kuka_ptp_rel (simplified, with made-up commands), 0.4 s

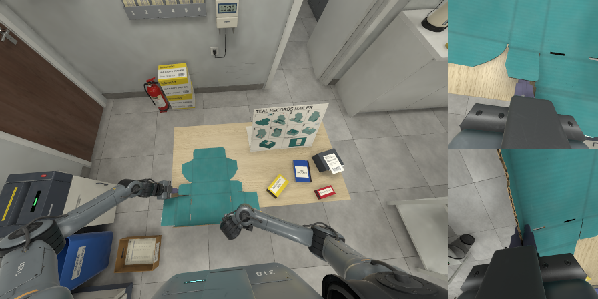R joints 3 21 -67 102 -59 -78 38, 139 -25 868, 1 0 -100, 100 -2 1, 7. L joints 34 53 -87 79 -33 7 13, 333 263 826, -1 -50 -87, -100 2 0, 0. Torso joints 638. Base. Camera 216 -5 1745, 36 -3 -93, -9 -100 0

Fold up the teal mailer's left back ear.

R: PTP_REL {A1 4.29, A2 0.86, A3 -6.68, A4 -3.62, A5 7.57, A6 4.15, A7 -2.04}
R: GRIP(0.1)
L: PTP_REL {A1 1.05, A2 0.68, A3 1.60, A4 9.38, A5 -2.16, A6 -6.99, A7 5.22}
